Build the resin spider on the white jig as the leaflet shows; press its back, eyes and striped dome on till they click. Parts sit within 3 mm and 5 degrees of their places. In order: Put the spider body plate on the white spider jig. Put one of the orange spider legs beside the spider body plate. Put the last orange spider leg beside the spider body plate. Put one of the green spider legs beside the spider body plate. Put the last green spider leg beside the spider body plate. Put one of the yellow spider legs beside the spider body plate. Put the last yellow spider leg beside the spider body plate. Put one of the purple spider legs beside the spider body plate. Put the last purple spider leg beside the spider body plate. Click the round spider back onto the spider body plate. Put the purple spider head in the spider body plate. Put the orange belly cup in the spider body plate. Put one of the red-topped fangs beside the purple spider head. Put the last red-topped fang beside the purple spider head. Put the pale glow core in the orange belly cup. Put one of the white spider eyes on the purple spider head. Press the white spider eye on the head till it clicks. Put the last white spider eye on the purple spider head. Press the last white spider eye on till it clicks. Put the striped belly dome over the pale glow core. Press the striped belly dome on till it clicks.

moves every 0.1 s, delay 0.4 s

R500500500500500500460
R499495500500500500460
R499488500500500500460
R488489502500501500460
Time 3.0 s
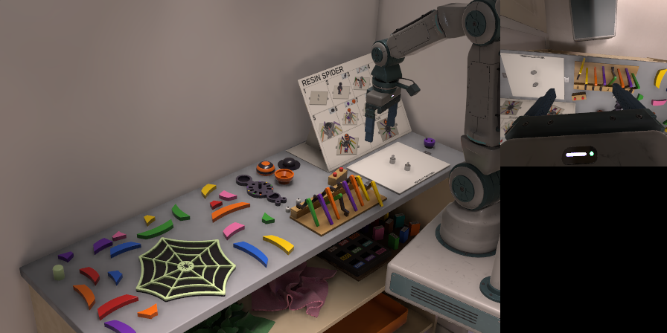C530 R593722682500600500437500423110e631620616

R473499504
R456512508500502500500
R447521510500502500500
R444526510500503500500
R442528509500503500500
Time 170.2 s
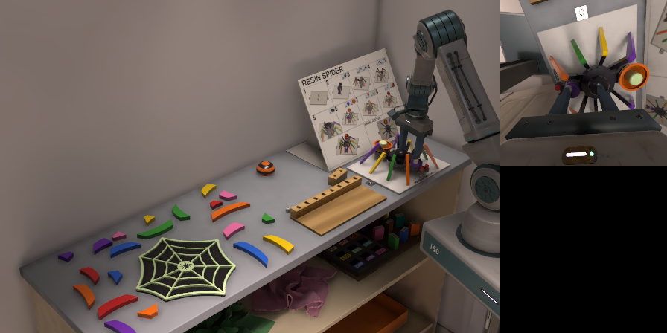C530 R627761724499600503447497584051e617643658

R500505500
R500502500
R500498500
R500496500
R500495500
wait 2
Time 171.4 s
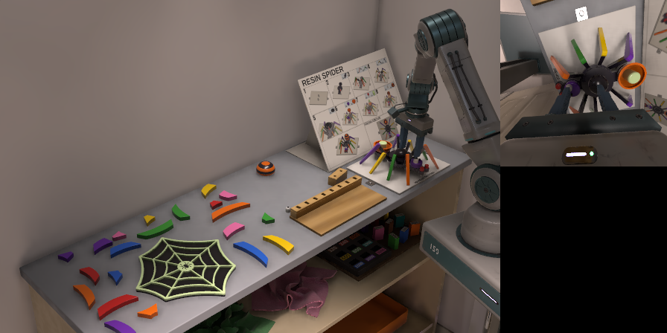C530 R627760724499600503446497584051e618642657

R448496502500485500500
R441501498500482500500
R439503491500478499500
R440503484500476499500
R441503479501475500500
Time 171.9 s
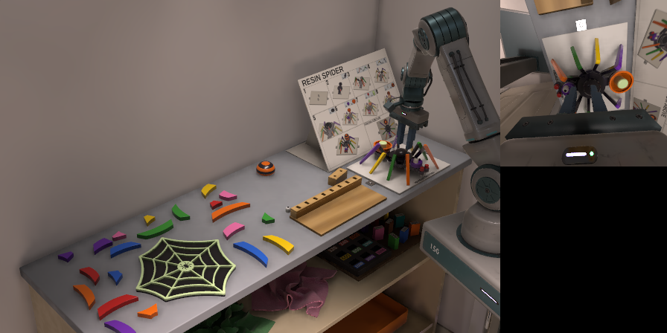C530 R620754724498600503439497579026e616640654

R443503475501474500500
R444503473500473499500
R445503471500473499500
R446503469500473499500
R447502468500473500500
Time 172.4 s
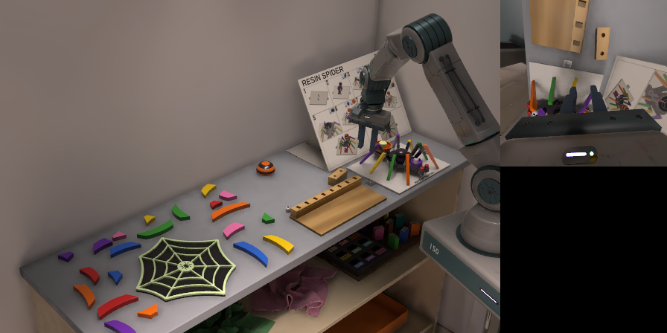C530 R590755719498600503414497551026e606643650

R448503466499473500500
R450503464499474499500
R453503460500475499500
R456503457500477499500
R463503456500480500500e490502486
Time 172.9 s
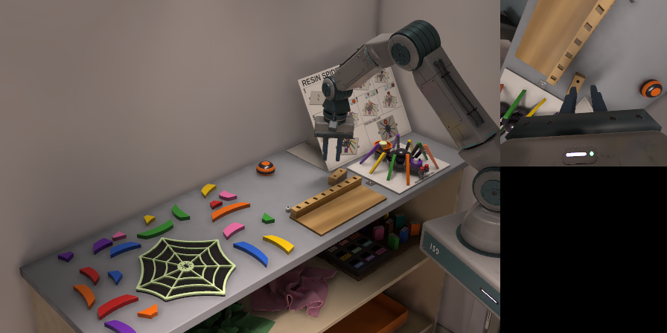C530 R562757705499600502400499506026e598645643

R471503457499483500500
R478506461499487500500
R483511466500490500500
R489517478500493500500
R495520489500495500500
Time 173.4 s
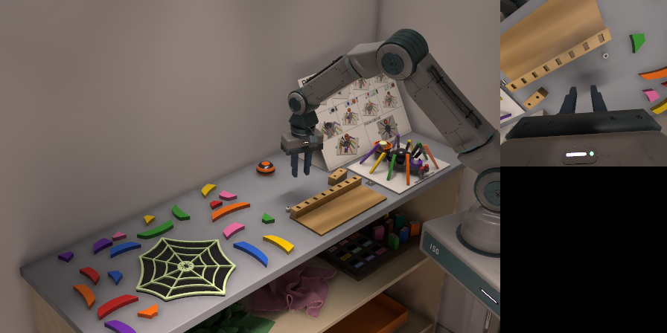C530 R539758685500600501407500464026e590647636

R499517498
R500512499
R500506500500500500500
hold
R500501501
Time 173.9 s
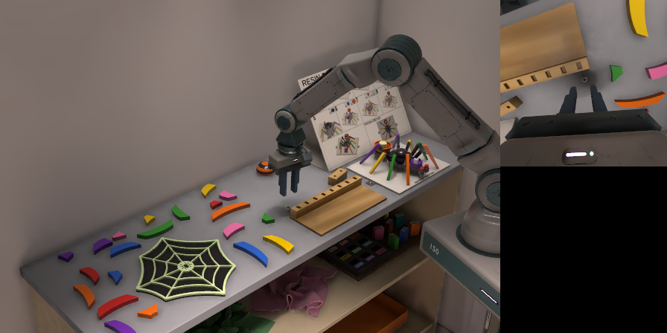C530 R531764671500600501414500449026e586649632

hold
hold
hold
hold
R501505498
R501512496
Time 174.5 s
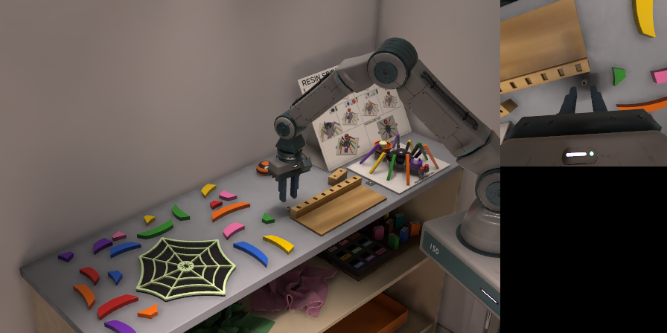C530 R531768671500600501414500448026e585651632

R500519497499500500500
R500520499
R501517500
R500512500
hold
R500502500
hold
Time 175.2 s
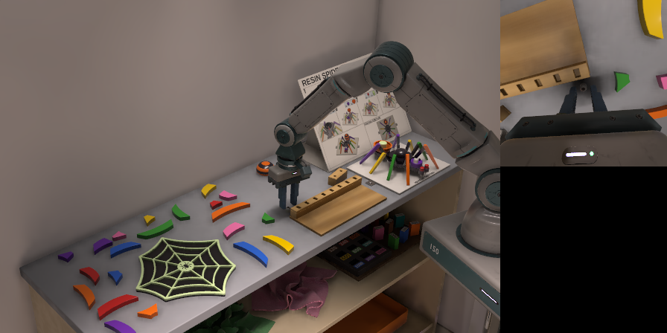C530 R531774671500600500414500448026e582654634

hold
hold
R500500500500500500474
hold
hold
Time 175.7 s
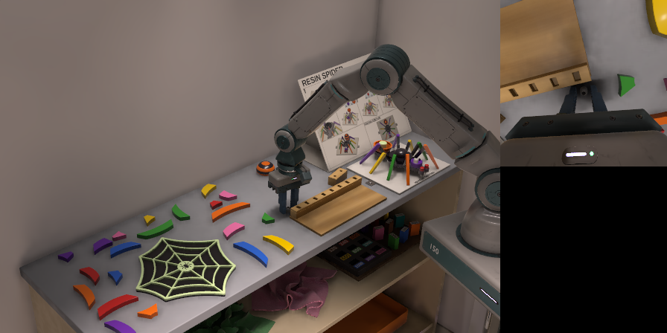C530 R531777670500600500414500448026e581656634

hold
R500499500
R500491500
R500481501
R503467501500501500500
R508459504500504499500
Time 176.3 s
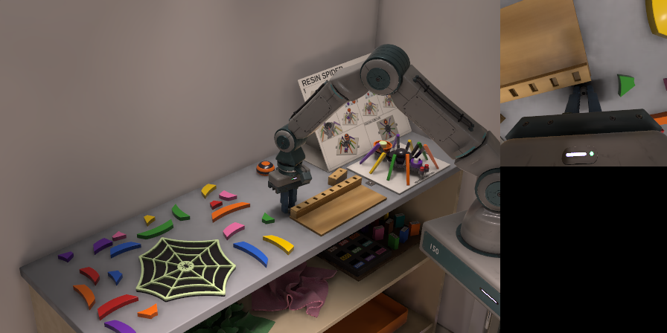C530 R531777670500600500414500448013e581656634

R526463513500509499500
R545474523500514500500
R558485530500518500500
R560491530500521500500
R560494529500523499500
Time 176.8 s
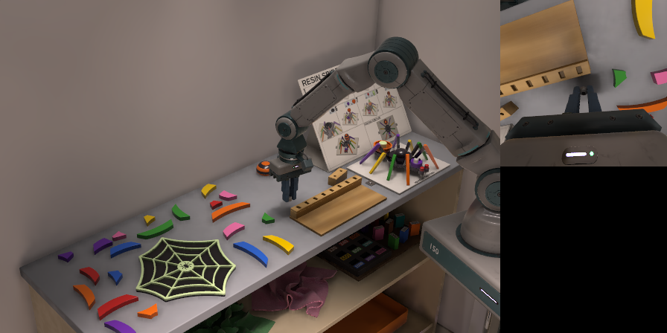C530 R532766671500600500413500450013e586649632

R559494530500525499500
R559493530500526500500
R559494529500526500500
R559494529500526500500
R558494529500527500500
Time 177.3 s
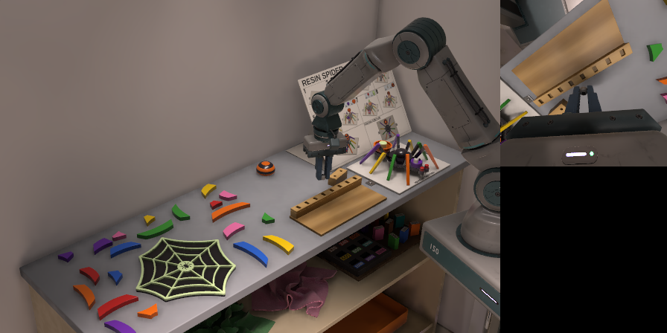C530 R559758684500600500402500480013e600639634

R558494530500527500500
R559494529499526499500
R559494529499525499500e518500516
R558494529500523499500
R557494529501521500500
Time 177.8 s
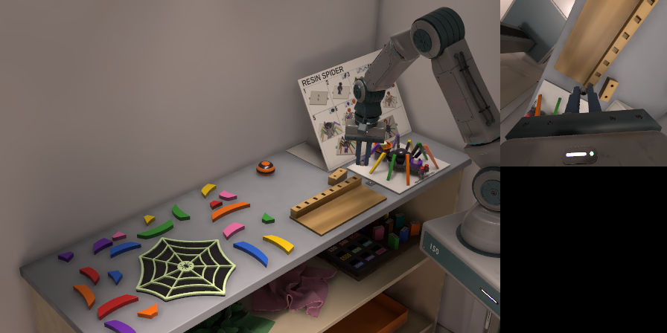C530 R589754698500600500403500526013e611635638

R552496526500518500500
R545501523500514500500
R537508519500510499500
R523516512500507500500
R510522505500504500500
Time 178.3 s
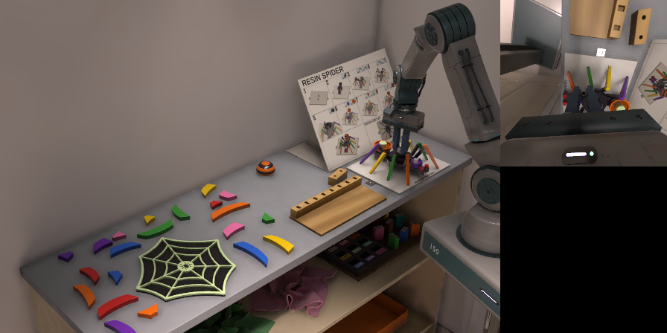C530 R618751712500600499423500563013e619635646

R502520501
R500513500
R500507499
hold
R500501500
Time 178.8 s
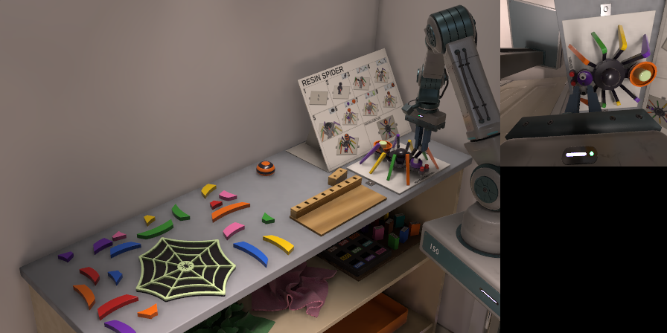C530 R634757720500600499435501576013e622639656

R500500500
hold
hold
hold
R500501500
R500503500501501500500
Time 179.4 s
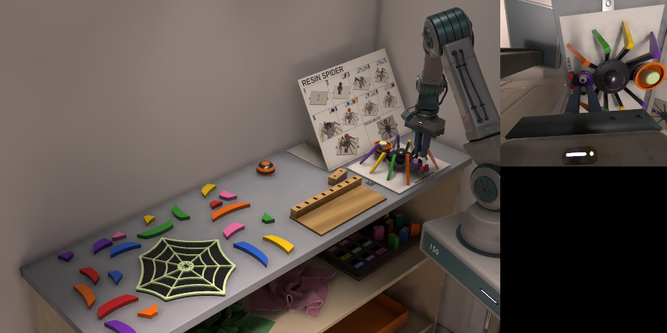C530 R634760720500600499435501576013e621641658

R500505500
R499505499501500500500
R500505500
R500504500
R500504500
R500504500
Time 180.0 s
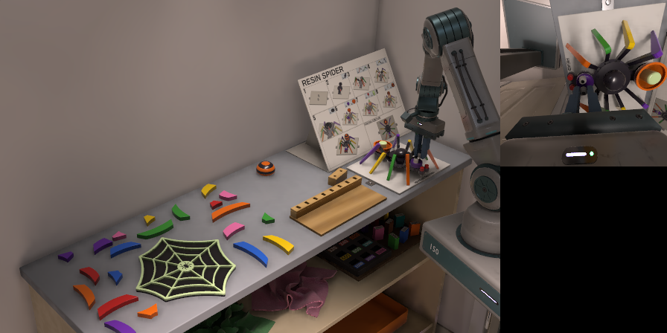C530 R634762720500600500435500576013e621641658

hold
hold
hold
hold
R500500500500500500537
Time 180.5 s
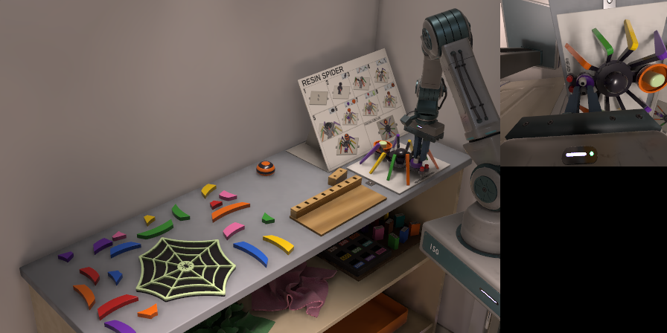C530 R634764720500600500435500576013e621642659

hold
hold
hold
R500497500
R500490500
R497485503500498500500
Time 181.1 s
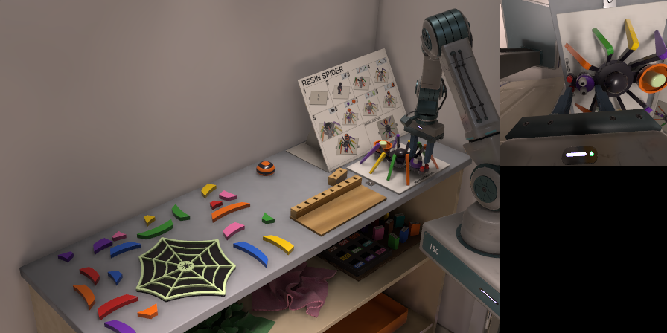C530 R634764720500600500435500576051e621642659

R492483507501494501500
R487487511502490501500
R485493512502490502500
R488501510501492501500
R494507505500495501500
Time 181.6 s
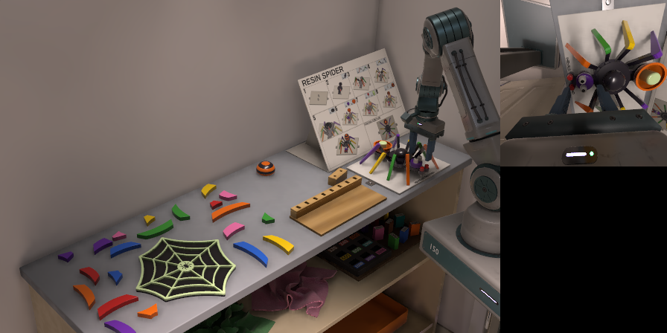C530 R634761720500600501434500576050e621641658

R498509502
R501508500
R501507500
R500507500
R499507500
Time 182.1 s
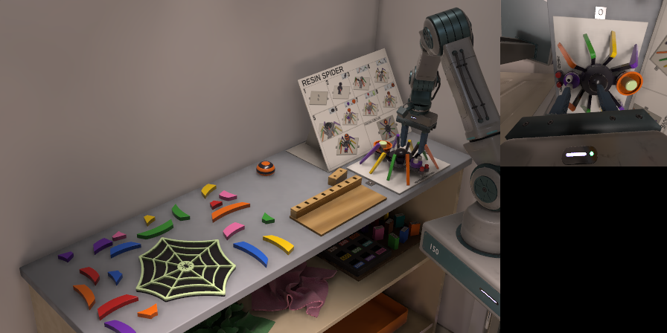C530 R628759725498600502425497566050e621641658

R499509500
R499511500
R499512500
R499513499
hold
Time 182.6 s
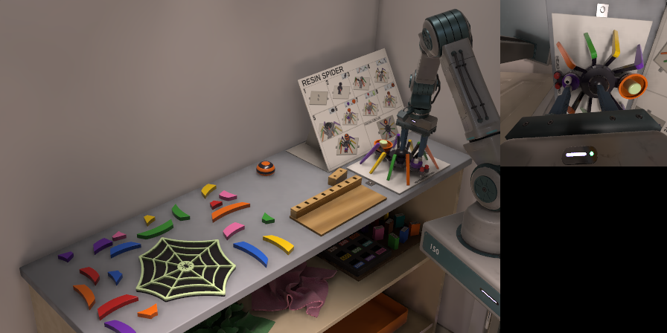C530 R629761725498600502424497565051e621643660

R499512500
R499509500
R500505500
R500502499
R500498499501500500500
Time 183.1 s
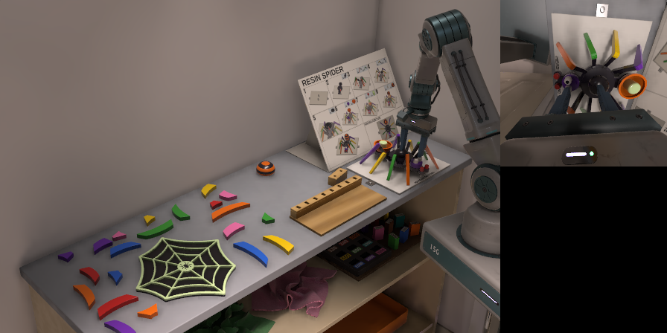C530 R629761725498600503424496565051e621643660

R499495500
R499495500
R500497500
hold
hold
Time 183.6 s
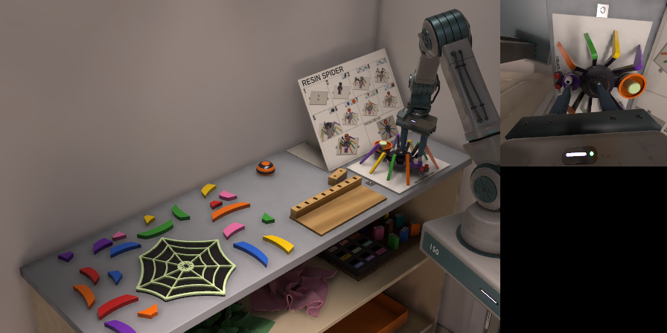C530 R628761725498600502424497565050e621643660

R500491500500499500521
R498483500500497500500
R488476496501494500500
R474477491501492500500
R457484486501489500500
R445493485501486500500
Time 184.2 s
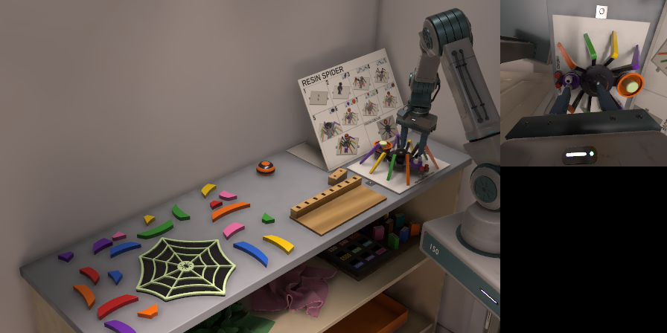C530 R628759725498600503424497565062e621641658

R438499487501483500500
R436500491502482500500
R435500493502481500500
R435500496502480500500
R435500497502479499500
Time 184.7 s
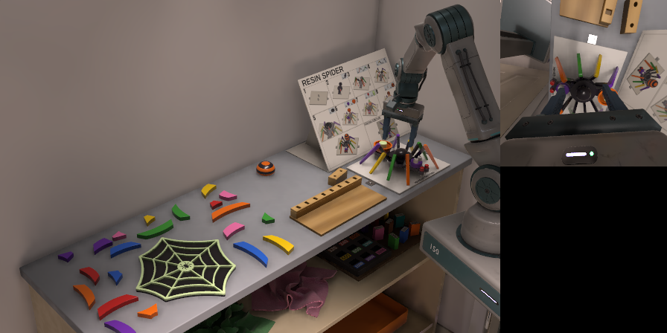C530 R613750721497600504415495552071e618637649

R436500499502479499500
R436500499502479500500
R436501500502479500500
R436500501502479499500
R435500502502480499500
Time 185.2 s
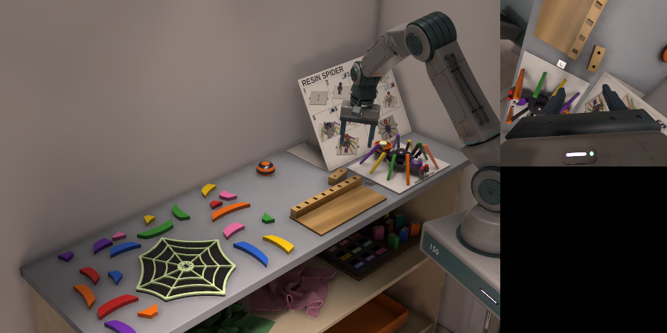C530 R581750718496600506402495520071e607641647

R436500505502481499500
R438501508502482499500
R442502511502484499500
R448505512502487500500
R460512512502490500500
